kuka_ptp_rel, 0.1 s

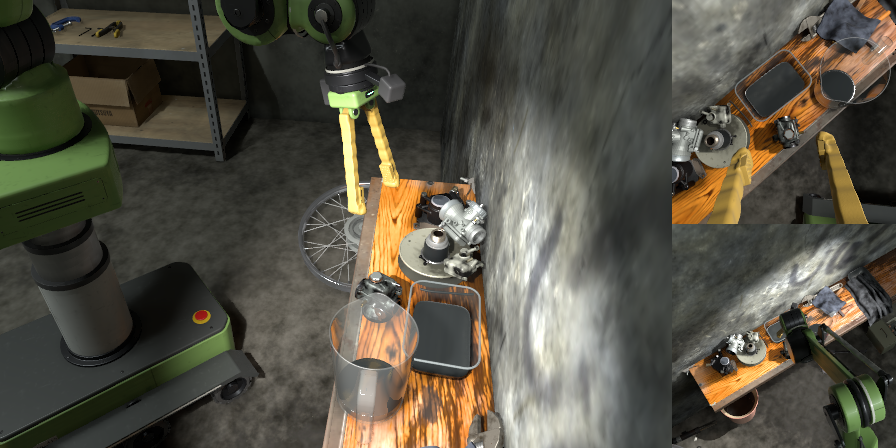R joints 58 24 136 -3 75 18, 397 -585 250, 7 -25 -97, -96 -27 -1, 70. Torso joints 171. Camera -10 -1048 691, 46 62 -63, 81 -59 0

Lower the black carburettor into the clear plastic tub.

PTP_REL {A1 -0.03, A2 0.20, A3 0.35, A4 -0.01, A5 0.01, A6 0.03}
SET_torso({t1 -10.3})
